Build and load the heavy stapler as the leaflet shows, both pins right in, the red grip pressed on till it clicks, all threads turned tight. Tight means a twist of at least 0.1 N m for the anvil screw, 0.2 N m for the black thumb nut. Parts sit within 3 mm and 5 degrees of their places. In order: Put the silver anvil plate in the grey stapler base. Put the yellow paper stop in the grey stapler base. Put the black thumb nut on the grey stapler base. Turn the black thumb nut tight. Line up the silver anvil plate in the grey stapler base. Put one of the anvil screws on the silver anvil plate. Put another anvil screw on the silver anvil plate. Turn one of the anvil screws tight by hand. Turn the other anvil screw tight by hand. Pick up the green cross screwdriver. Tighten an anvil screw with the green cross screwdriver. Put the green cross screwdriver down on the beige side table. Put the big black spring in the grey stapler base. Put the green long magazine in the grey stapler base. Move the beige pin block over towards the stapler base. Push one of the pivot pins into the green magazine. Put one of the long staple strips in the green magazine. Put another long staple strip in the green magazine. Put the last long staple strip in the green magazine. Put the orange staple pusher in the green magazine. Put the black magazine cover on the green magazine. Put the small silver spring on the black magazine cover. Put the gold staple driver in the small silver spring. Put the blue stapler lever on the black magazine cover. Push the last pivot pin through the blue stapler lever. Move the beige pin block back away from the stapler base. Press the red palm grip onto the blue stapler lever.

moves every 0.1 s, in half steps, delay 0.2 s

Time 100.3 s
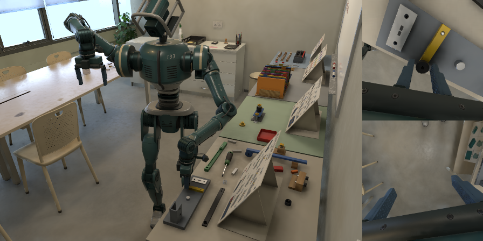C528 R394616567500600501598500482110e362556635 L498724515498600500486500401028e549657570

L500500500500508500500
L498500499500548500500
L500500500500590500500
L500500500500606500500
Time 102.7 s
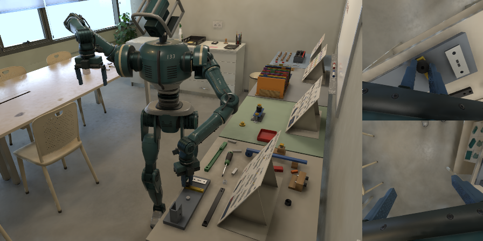C528 R394616567500600501598500482110e362556635 L498724515498600501592501540023e552642562

L500500500499602502512
L500500500499564502500
L502500501500522500500
L500500500500504500500
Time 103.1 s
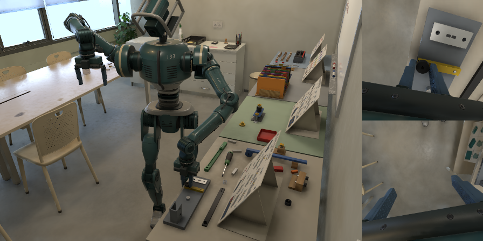C528 R394616567500600501598500482110e362556635 L497724515498600501592502460027e551640561

L500500500500492500500
L500500500500452500500
L500500500500410500500
L500500500500392500500
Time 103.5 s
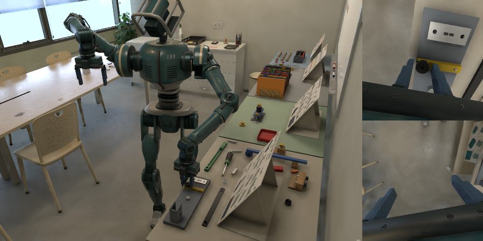C528 R394616567500600501598500482110e362556635 L498724515498600501588502453035e551640561

L500500500501390498500
L500500500503390499500
L500500500502388501500
L500500500500388500500
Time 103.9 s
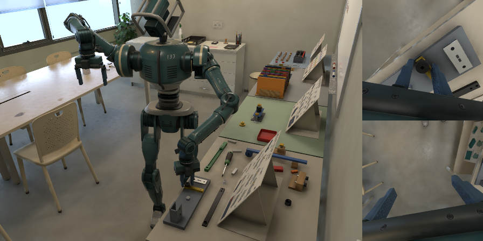C528 R394616567500600501598500482110e362556635 L498724515499600500593501535035e552642561

L500500500500390500500
L500500500501390498500
L500500500501388498500
L498500499500388500500
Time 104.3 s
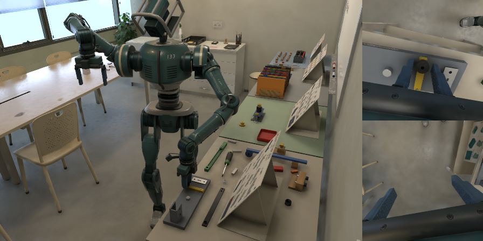C528 R394616567500600501598500482110e362556635 L498724515498600500535500594035e552644563

L498500499500390500500
L500500500500390500500
L499500502502388501500
L500500500502388501500
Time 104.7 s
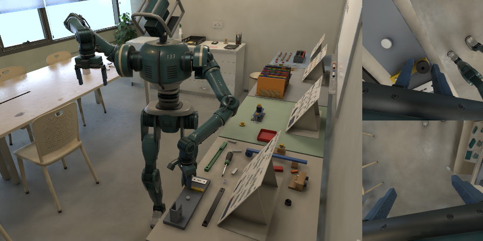C528 R394616567500600501598500482110e362556635 L498724515498600500463499593035e552647564

L500500500501398498500
L500500500501436498500
hold
L500500500
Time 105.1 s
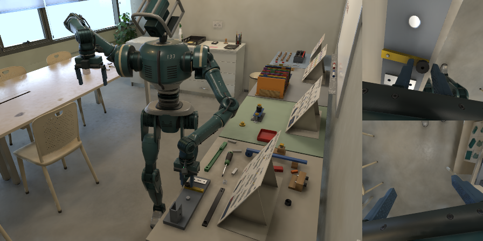C528 R394616567500600501598500482110e362556635 L498724515498600500405498530035e551649565

L500500500500500500500
hold
L500500500500492500500
L502500501500454500500
L502502501500412500500
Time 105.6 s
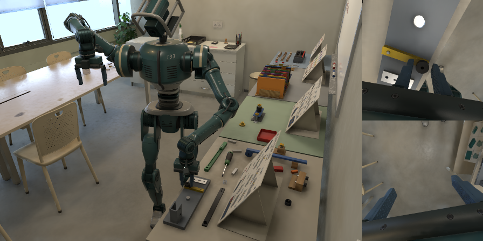C528 R394616567500600501598500482110e362556635 L498724515498600500403498525035e551650565

L502502501500392500500e496520513
L500500500502390501500
L500500500503390499500
L500500500501388498500
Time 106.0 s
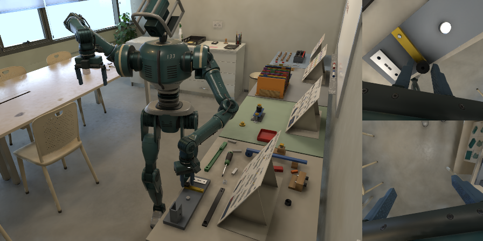C528 R394616567500600501598500482110e362556635 L498724515498600500408498461035e551652567

L498500499500388500500
L500500500500398500481
L500500500501436498500
hold
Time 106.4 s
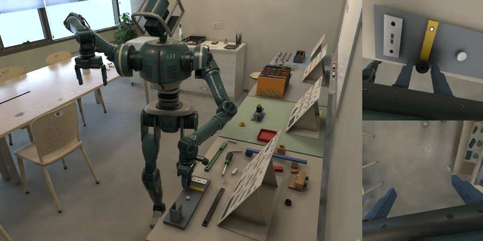C528 R394616567500600501598500482110e362556634 L498724515498600500468499405035e550656569

hold
L500500500500508500500
L500500500499546502492
L500500500499590502500
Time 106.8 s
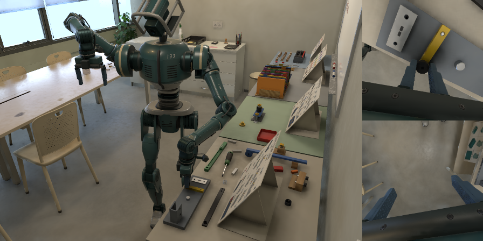C528 R394616567500600501598500482110e362556634 L498724515499600500485500401024e549657570

L500500500500608500500
L500500500500610500500
L500500500498612499500
L500500500497612501500
